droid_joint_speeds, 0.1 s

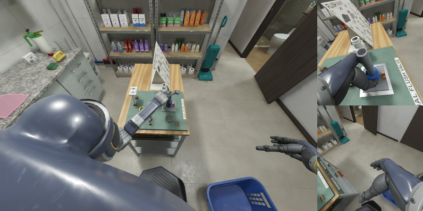R joints 67 35 -47 125 43 -104 62, 436 -262 301, 17 57 -80, 79 -57 -23, 96, tips 15 -12 123, 21 106 124, 4 106 125, -13 107 122, -28 104 102. L joints 45 22 -55 83 -2 -58 67, 586 243 74, 26 -29 -92, -72 -69 1, 38, tips 16 -17 125, 24 -71 126, 6 -70 125, -10 -43 56, -22 -42 51. Torso joints 734. Head 32 53. Camera 102 33 727, 50 32 -80, 53 -85 -1

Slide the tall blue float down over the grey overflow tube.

[0.00, 0.00, 0.00, 0.00, 0.00, 0.00, 0.00, 0.00, 0.000, 0.000, 0.000, 0.000, 0.000, 0.000, 0.000, 0.000, 0.000, 0.000, 0.000, 0.000, 0.000, 0.000, 0.000, -0.03, 0.06, 0.05, 0.12, 0.06, -0.21, 0.00, 0.54, 0.000, 0.019, 0.000, -0.002, -0.016, -0.001, 0.000, -0.017, 0.000, 0.000, 0.000, 0.000, 0.000, 0.000, 0.000, 0.000, 0.00, 0.00]
